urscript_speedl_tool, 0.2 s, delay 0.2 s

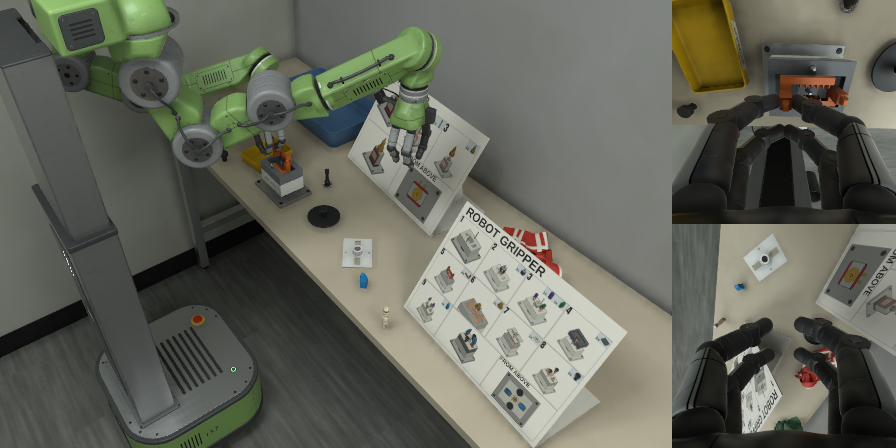R 155 804 1103, 0 100 0, 56 0 83, 21, tips 18 -18 147, 18 18 147, -18 18 147, -18 -18 147. L -192 987 1395, 1 100 0, 59 0 -81, 6, tips 18 12 146, 18 -10 146, -18 -4 145, -18 6 145. Base. Camera 1124, 0 68 74, 100 1 0

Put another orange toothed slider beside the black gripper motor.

speedl(in_tool([0.000, 0.000, 0.000, 0.00, 0.00, 0.00]), a=5) # right
rq_move(213) # right
set_thumb([0.000, 0.000, 0.000]) # right
set_index([0.000, 0.000, 0.000]) # right
set_middle([0.000, 0.000, 0.000]) # right
set_ring([0.000, 0.000, 0.000]) # right
speedl(in_tool([-0.013, -0.001, 0.023, 0.04, 0.02, 0.04]), a=5) # left
rq_move(255) # left
set_thumb([0.000, 0.000, 0.000]) # left
set_index([0.000, 0.000, 0.000]) # left
set_middle([0.000, 0.000, 0.000]) # left
set_ring([0.000, 0.000, 0.000]) # left
set_base([0.000, 0.000, 0.00])
